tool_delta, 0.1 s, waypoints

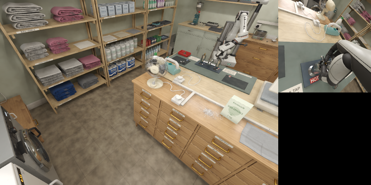R 937 658 1327, 0 100 -1, -100 0 -4, 8, tips 25 45 154, 26 85 156, 9 64 89, -15 61 79, -31 60 72. Base. Camera 1662, 2 66 75, 100 -2 0

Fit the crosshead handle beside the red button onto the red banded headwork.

R500500500500500500492t501507498i501491496m500500500r500500500l501499501 B500500500
